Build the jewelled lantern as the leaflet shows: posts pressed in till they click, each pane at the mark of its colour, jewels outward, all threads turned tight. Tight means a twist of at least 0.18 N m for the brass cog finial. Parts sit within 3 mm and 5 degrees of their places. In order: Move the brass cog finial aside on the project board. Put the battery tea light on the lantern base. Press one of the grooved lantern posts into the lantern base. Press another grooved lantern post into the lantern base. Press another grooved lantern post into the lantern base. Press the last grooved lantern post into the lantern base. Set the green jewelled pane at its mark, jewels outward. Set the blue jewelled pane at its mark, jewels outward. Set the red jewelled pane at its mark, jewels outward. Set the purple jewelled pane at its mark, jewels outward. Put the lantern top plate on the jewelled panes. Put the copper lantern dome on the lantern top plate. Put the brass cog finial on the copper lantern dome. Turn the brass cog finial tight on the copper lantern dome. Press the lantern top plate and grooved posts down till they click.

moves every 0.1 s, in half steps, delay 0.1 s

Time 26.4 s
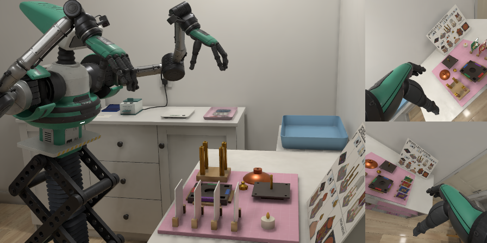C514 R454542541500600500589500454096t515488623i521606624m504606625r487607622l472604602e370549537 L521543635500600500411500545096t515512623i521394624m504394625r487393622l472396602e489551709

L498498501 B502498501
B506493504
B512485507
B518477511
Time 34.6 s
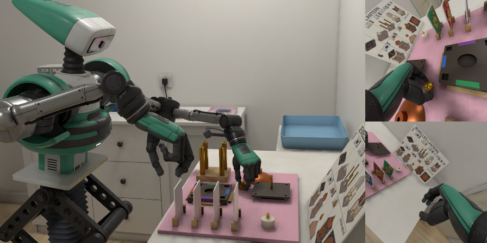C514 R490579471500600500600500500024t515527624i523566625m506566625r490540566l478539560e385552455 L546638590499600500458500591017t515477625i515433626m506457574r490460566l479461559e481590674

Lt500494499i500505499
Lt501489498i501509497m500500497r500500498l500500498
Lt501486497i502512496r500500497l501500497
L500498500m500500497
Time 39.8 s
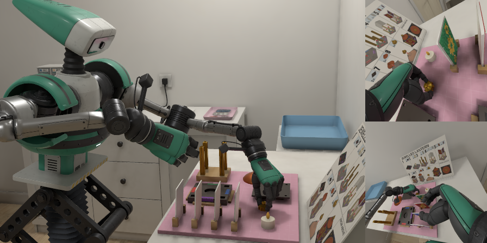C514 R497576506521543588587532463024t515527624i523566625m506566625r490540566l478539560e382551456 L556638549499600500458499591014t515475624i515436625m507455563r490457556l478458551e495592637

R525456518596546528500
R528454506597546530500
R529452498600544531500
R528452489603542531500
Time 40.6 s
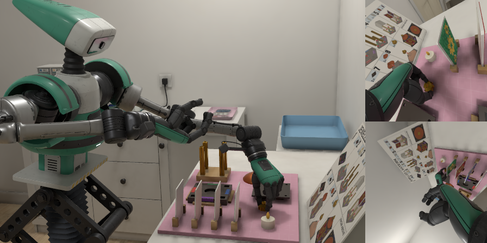C514 R510553504575449542547586520024t515527624i523566625m506566625r490540566l478539560e382550457 L556638549499600500458499591014t515475624i515436625m507455563r490457556l478458551e495592637

R514472479608524529500e506506499
R510478476610524528500
R507484476616524527500
R506494472619524527500
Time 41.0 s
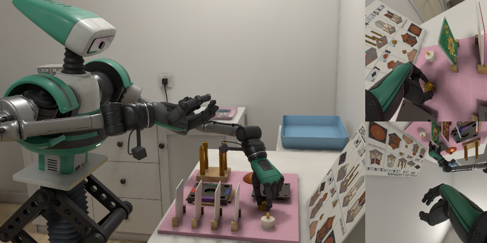C514 R514548496588455486540557572024t515527624i523566625m506566625r490540566l478539560e383551456 L556638549499600501458499591014t515475624i515436625m507455563r490457556l478458551e495592637

R505504466622528526500
R502516453627536526500
R499526439622542526500
R496536429607544527500
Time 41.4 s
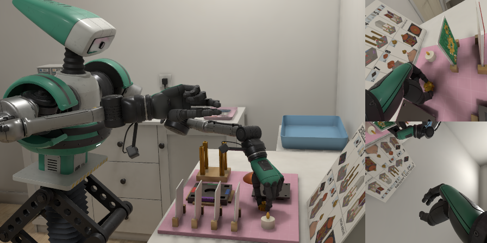C514 R514552486584504445555491583024t515527624i523566625m506566625r490540566l478539560e385552456 L556638549499600500458499591014t515475624i515436625m507455563r490457556l478458551e495592637

R491542428587544527500
R487546432570542529500
R482544440559538530500
R476544451551532532500
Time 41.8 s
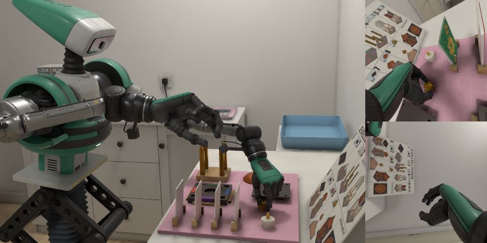C514 R511563471560554440580462546024t515527624i523566625m506566625r490540566l478539560e385552455 L556638549499600500458499591014t515475624i515436625m507455563r490457556l478458551e495592637

R471542463546528532500
R468538474542524532500
R468532483540518529500
R469528494537514528500
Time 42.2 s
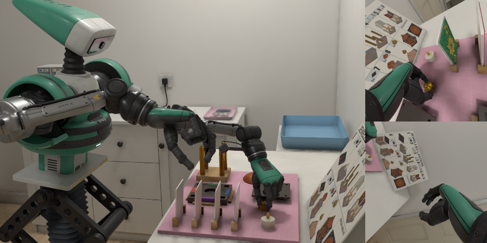C514 R504573464534582454594471518024t515527624i523566625m506566625r490540566l478539560e385552455 L556638549499600500458499591014t515475624i515436625m507455563r490457556l478458551e495592637

R469524501536512526500
R470516507534510525500
R472510511532508522500
R475508513528504519500
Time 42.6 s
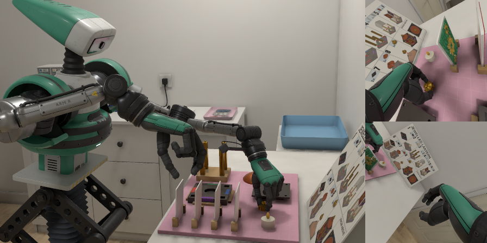C514 R497578466515596475599485504024t515527624i523566625m506566625r490540566l478539560e385552456 L556638549499600500458499591014t515475624i515436625m507455563r490457556l478458551e495592637

R477506512525502516500
R480502513521502514500
R482498514517502511500
R486498512515500510500
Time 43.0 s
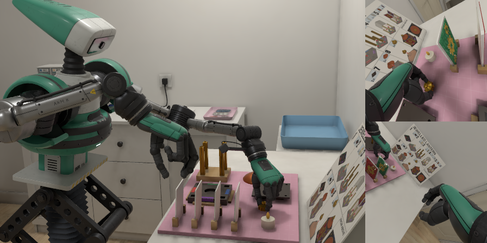C514 R492579469505600492600495501024t515527624i523566625m506566625r490540566l478539560e385551456 L556638549499600500458499591014t515475624i515436625m507455563r490457556l478458551e495592637

R490498510511500508500
R494500506507500505500
R496500502
hold
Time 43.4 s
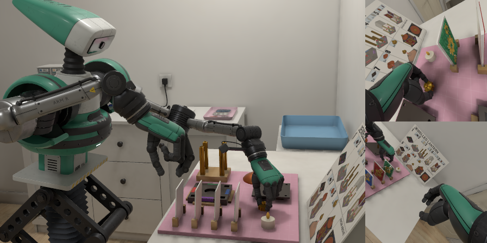C514 R490579471500600499600500501024t515527624i523566625m506566625r490540566l478539560e385551455 L556638549499600500458499591014t515475624i515436625m507455563r490457556l478458551e495592637

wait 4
L500498500t501489497i501509497m500500501r500501501l500501501
Lt500499499i500498499m500500502r500502504l501502503
L500496500t500510500i500486500m500501506r500502507l501502506
Lt500514500i500483500m500501510r500502508l501502507
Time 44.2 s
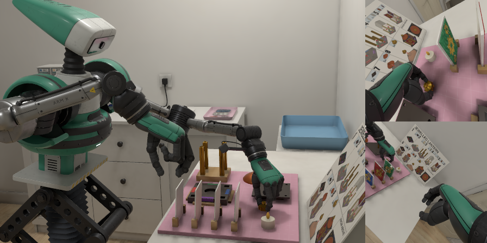C514 R490579471500600499600500501024t515527624i523566625m506566625r490540566l478539560e385551455 L556638549499600501458499591016t515475624i515434625m507455564r490458558l478459553e495592637

L500494500t500514500i500484500r500500504
L500494500t500507500i500493500m500500506r500500502
L500486500r500500502l500500501
L500478496500498500500
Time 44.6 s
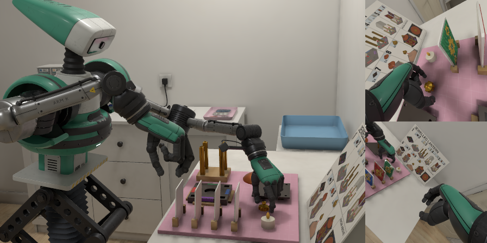C514 R490579471500600499600500501024t515527624i523566625m506566625r490540566l478539560e385551455 L556637549499600501458499591037t515489624i515417625m507456574r490459564l479461559e495591637

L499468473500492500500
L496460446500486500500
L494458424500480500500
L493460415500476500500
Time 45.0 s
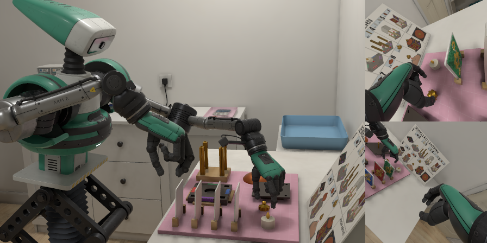C514 R490579471500600499600500501024t515527624i523566625m506566625r490540566l478539560e385551455 L555630542499600500452499588037t515489624i515417625m507456575r490460566l478461559e496589633

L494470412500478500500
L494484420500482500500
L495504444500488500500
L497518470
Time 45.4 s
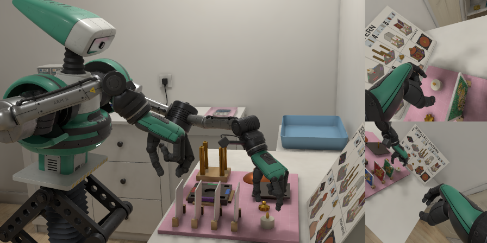C514 R490579471500600499600500501024t515527624i523566625m506566625r490540566l478539560e385551455 L554625525498600500439499580037t515489624i515417625m507456575r490460566l478461559e496584618

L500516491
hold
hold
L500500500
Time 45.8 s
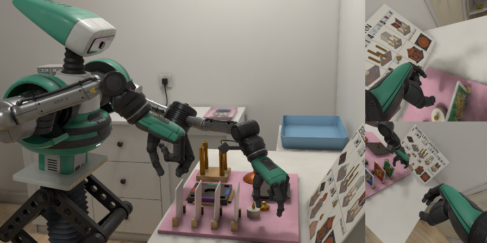C514 R490579471500600499600500501024t515527624i523566625m506566625r490540566l478539560e385551455 L554628523498600500438499579037t515489624i515417625m507456575r490460566l478461559e495584613

hold
hold
L497486506
L492474515499504498500
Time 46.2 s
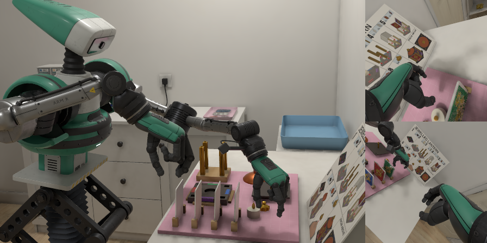C514 R490579471500600499600500501024t515527624i523566625m506566625r490540566l478539560e385551455 L554628523498600500439499579037t515489624i515417625m507456575r490460566l478461559e495584613

L484470538501516497500
L474476557502528499500e511508571
L470494568500534500500e506512579
L470514563501532502500
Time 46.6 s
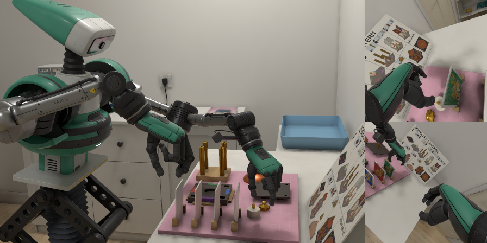C514 R490579471500600499600500501024t515527624i523566625m506566625r490540566l478539560e385552455 L550622531500600501450500586037t515489624i515417625m507456575r490460566l478461559e497585623

L480524543501522502500
L491528521
L497518506
hold
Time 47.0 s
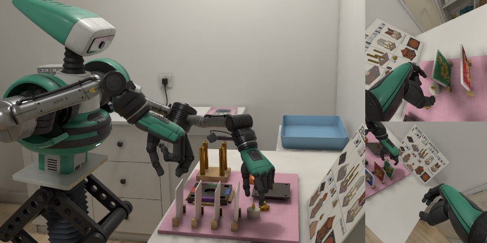C514 R490579471500600499600500501024t515527624i523566625m506566625r490540566l478539560e385551456 L547627539500600501461499592037t515489624i515417625m507456575r490460566l478461559e496589633

L500500500
hold
L500502500t500496500i500503500
L498512501t500494500i500505500
L498526501i500505500
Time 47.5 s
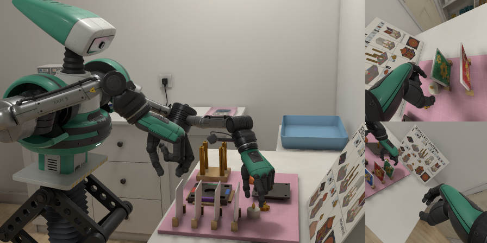C514 R490579471500600499600500501024t515527624i523566625m506566625r490540566l478539560e385551456 L547628539500600501461499592035t515488624i515419625m507456575r490460566l478461559e496589633

L499532503t500496500i500505500
L498530501t500497500i500505500
L500522500t500497500
L500512500498502501500t500496500i500504500
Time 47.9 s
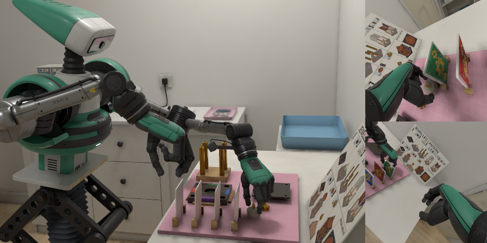C514 R490579471500600499600500501024t515527624i523566625m506566625r490540566l478539560e385551456 L546634539500600501461499592026t515482624i515425625m507456575r490460566l478461559e495591633

Lt500496500i500504500
L500500500500500500500t500496500i500504500
Lt500496500i500504500
Lt500498500i500501500
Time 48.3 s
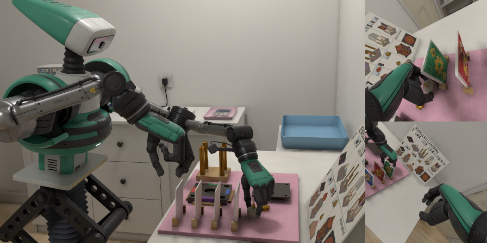C514 R490579471500600499600500501024t515527624i523566625m506566625r490540566l478539560e385551456 L546635539499600501462499592021t515479624i515429625m507456575r490460566l478461559e494592633

Lt501494499i501506499m500500498r500500499l501500499
Lt501489498i501511498m500500497r500500497l501500497
Lt501488497i501512497m500500497
Lt501486497i502513497m500500497r500500497
L498496501i502513497m500500497r500500497l501499498
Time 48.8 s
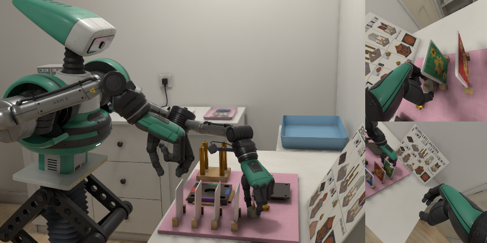C514 R490579471500600499600500501024t515527624i523566625m506566625r490540566l478539560e385551456 L546635539499600501462499592019t515478624i515430625m507456572r490460563l479461557e494592633

L500478500m500500497l501499498
L498460505500498500500m500500497r500500497l500500498
L479450529500490500500m500500497l500500498
L458456557501482502500m500500497r500499497l500500498
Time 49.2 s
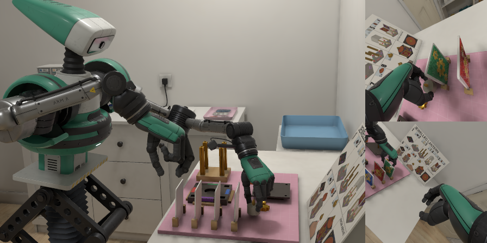C514 R490579471500600499600500501024t515527624i523566625m506566625r490540566l478539560e385551456 L546631539499600501461499592019t515477624i516430625m507456568r490460560l479460555e495591633

L442472578501474502500
L434488589501468502500m500500497r500499498l500499498
L428498595503466501500
L428500595503468501500e460500600
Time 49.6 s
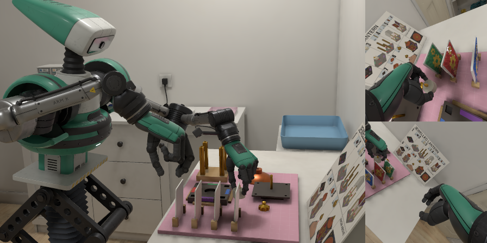C514 R490579471500600499600500501024t515527624i523566625m506566625r490540566l478539560e385551456 L536625554499600500446499584019t515477624i516430625m507456565r490459558l479460552e492593651

L431502591501474502500m500499499r500499499l500499499
L436506584501480502500
L453512561501488502500
L472518537
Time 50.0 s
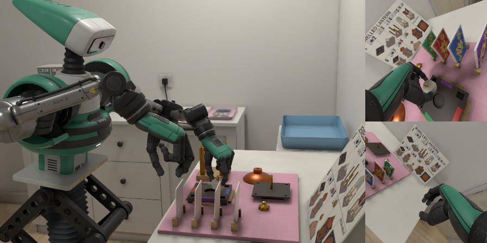C514 R490579471500600499600500501024t515527624i523566625m506566625r490540566l478539560e385551455 L522625573500600500430500572019t515477624i516430625m507455563r490458556l478459551e482592671

L488514516
hold
L500500500503500501500
hold
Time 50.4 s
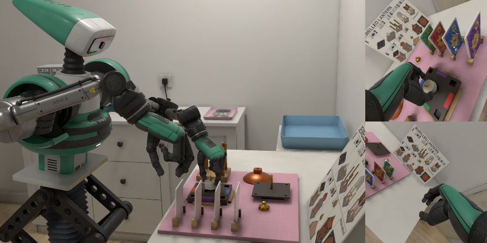C514 R490579471500600499600500501024t515527624i523566625m506566625r490540566l478539560e385551455 L518628577499600501429499570020t515477624i516430625m507455563r490458556l478458551e479591676

hold
hold
L498504501
L498510501
L497512504
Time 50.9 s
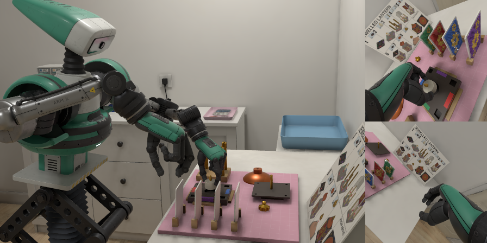C514 R490579471500600499600500501024t515527624i523566625m506566625r490540566l478539560e385551455 L518628578499600502429498570020t515477624i516430625m507455563r490458556l478458551e479591676

L499512503
L500510500
L500512500
L498512501
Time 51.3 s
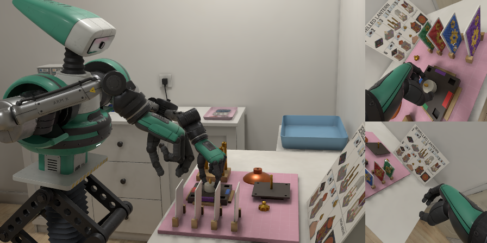C514 R490579471500600499600500501024t515527624i523566625m506566625r490540566l478539560e385551455 L518630578499600502429498570020t515477624i516430625m507455563r490458556l478458551e478592676

L498512501
L500510500
L500508500
hold
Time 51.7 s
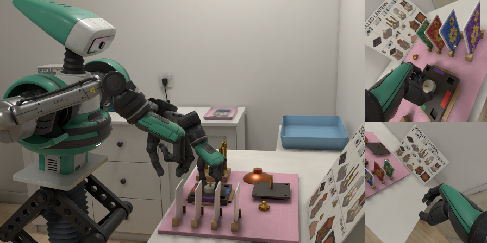C514 R490579471500600499600500501024t515527624i523566625m506566625r490540566l478539560e385551455 L518633578499600502429498570020t515477624i516430625m507455563r490458556l478458551e478593676

hold
Lt501492499i500508499
L500500500t500499500i500501500
Lt500501500i500499500
L500498500t500501500i501499500
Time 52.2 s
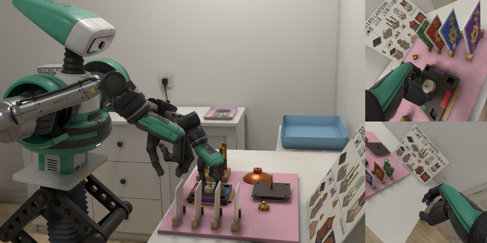C514 R490579471500600499600500501024t515527624i523566625m506566625r490540566l478539560e385551455 L518633578499600502429498570021t515478624i515430625m507455563r490458556l478458551e478593676

Lt500502500i500498500
L500494500t500502500i500498500
L500486500t500507500i500493500m500501503r500501502l500501502
L500474500t500506500m500501507r500501504l500501503
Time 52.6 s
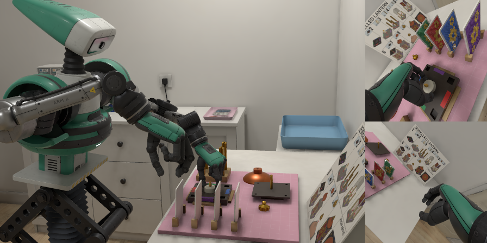C514 R490579471500600499600500501024t515527624i523566625m506566625r490540566l478539560e385551455 L518632578499600502429498570024t515481624i515427625m507455563r490458556l478458551e478593676

L500464500i500495500m500502507l501503504
L500460500m500500506r500501506l501501505
L500470500m499500505
Lr500501504l500500503
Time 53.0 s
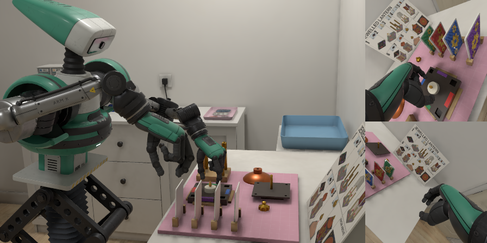C514 R490579471500600499600500501024t515527624i523566625m506566625r490540566l478539560e385551455 L518625578499600502429498570032t514486624i515421625m507457571r490460562l479461556e479591676

hold
Lr500500502l500500502
L501498502t501497500i500503500
L501480502t501495500i500505500
L502460504500502500500
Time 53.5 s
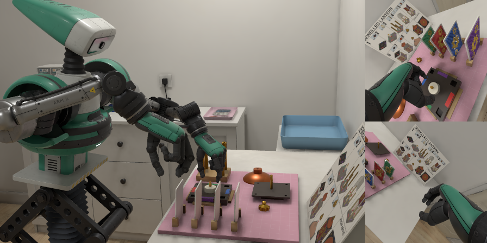C514 R490579471500600499600500501024t515527624i523566625m506566625r490540566l478539560e385551455 L518624578499600502429498570032t515486624i515422625m506457574r490460566l478461559e480591676

L503442510498518501500t500495500i500505500
L507434521498536501500t500496500i500505500
L513440534499546498500t500496500
L516452543499550498500t500499500i500502500
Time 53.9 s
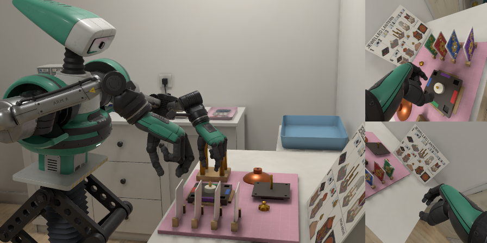C514 R490579471500600499600500501024t515527624i523566625m506566625r490540566l478539560e385551455 L519614580499600501438498578023t515480624i516428625m506457574r490460566l479461559e481586678

L517466550498550501500t500494499i500506499m500500499r500500499l500500499
L519476553498550501500t500499500i500501500m500500501r499500500l500501500
L522482554498550501500t500495499i500506499m501500500r500500499l500500499
L520482555500550500500t499501500i499498500m500500501r500500501l501500501
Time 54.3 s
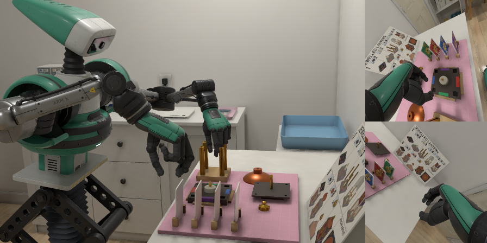C514 R490579471500600499600500501024t515527624i523566625m506566625r490540566l478539560e385551455 L522606590500600501470499595016t515476624i516432625m506457573r490460565l478461559e478580684

L520482555500552500500
L522484559500552500500t500502501
L523490565498548501500
L524498567500540500500e503490501
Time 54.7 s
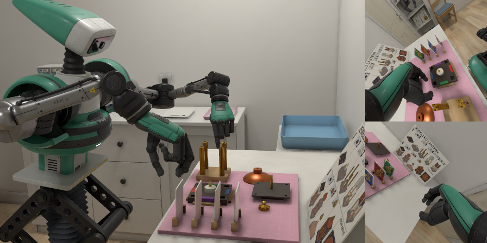C514 R490579471500600499600500501024t515527624i523566625m506566625r490540566l478539560e385551456 L527603601501600500506500600018t515476624i515430625m506457574r490460566l479461560e478578685

L518514551500524500500
L511524530
L503522514
L500508504503500501500
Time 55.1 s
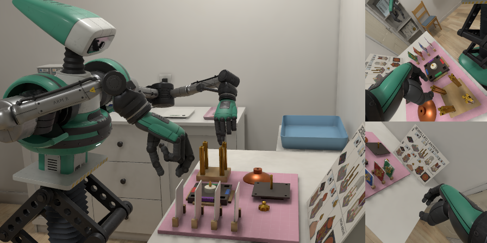C514 R490579471500600499600500501024t515527624i523566625m506566625r490540566l478539560e385551456 L530605612500600499525501597018t515477625i515430625m506457574r490460566l479461560e478577686

hold
hold
L499512498t500495500i500501501
L499526494503502501500t500493500i500504501
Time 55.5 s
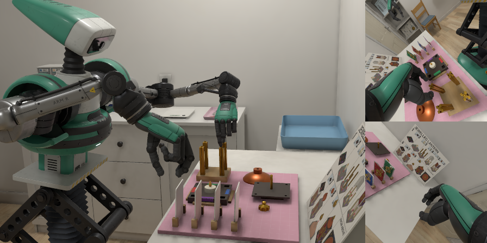C514 R490579471500600499600500501024t515527624i523566625m506566625r490540566l478539560e385551456 L530606612500600500525500597018t515477625i515430625m506457574r490460566l479461560e478577686

L500536496i500505500
L499534498t500494500i500507500
L498522501t500495500i501507500
Lt500495500i501506500
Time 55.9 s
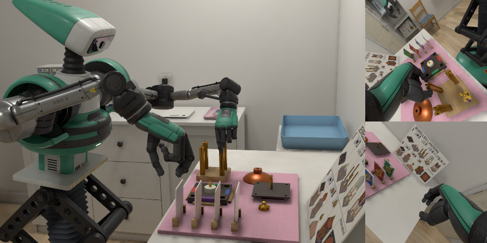C514 R490579471500600499600500501024t515527624i523566625m506566625r490540566l478539560e385551456 L530612612499600501526499597009t515470625i515435626m506457574r490460566l479461560e477579685

L500500500t500495500i501507500
Lt500497499i500504499
Lt501492497i501509497m500500499r500500498l500500499
Lt501487495i502513495m500500497r500500497l500500497
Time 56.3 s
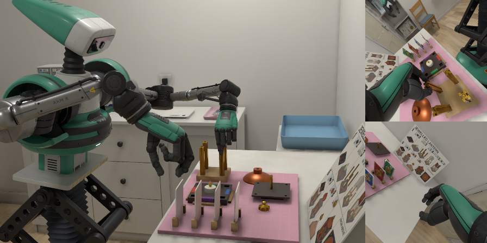C514 R490579471500600499600500501024t515527624i523566625m506566625r490540566l478539560e385551456 L530613612500600501526499597004t515467625i516439627m506457574r490460566l479461560e477579685

Lt501486495i502513495
Lm500500497r500500497l501500497
Lm500500497r500500497l501500498
Lm500500497r500500497l501500498
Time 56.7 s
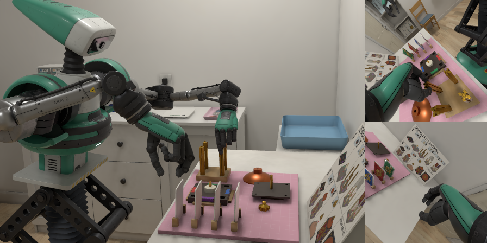C514 R490579471500600499600500501024t515527624i523566625m506566625r490540566l478539560e385551456 L530613612499600501526499597002t515466624i516441625m506457571r490460563l479461557e477579685

L500496500t502488496m500500497r500500497l500500498
L500482500
L501464497t501489497i501511497m500500497r500500497l500500498
L502444487i501510497m500500497l500499498
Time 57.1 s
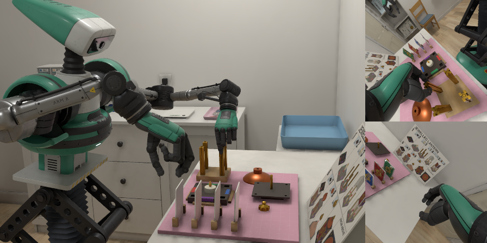C514 R490579471500600499600500501024t515527624i523566625m506566625r490540566l478539560e385551455 L530612612499600501526499597002t515466624i516441625m506456568r491460560l479461554e477579685

L504436473t501489497r500499498
L508454442497500506500m500500497l500499499
L511484415493500513500
L512502403490500519500t501490497m500499498r499499499l500499499
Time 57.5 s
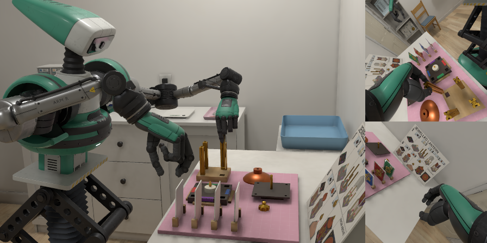C514 R490579471500600499600500501024t515527624i523566625m506566625r490540566l478539560e385551456 L531601606498600500526500597003t515466624i516440626m506456565r491460558l479460552e483578680

L512506403489498522500e541516428
L513506405487498523500r499499499l500499499e537512428
L513508409484498522500r500498499
L507518415486498521500
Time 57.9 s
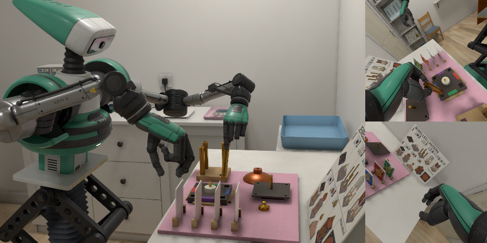C514 R490579471500600499600500501024t515527624i523566625m506566625r490540566l478539560e385551455 L533602585483598493524511596003t515466624i516440626m506455563r490459557l478458551e492582664

L503528424489500517500
L498528445492500511500
L497524468
L496514488
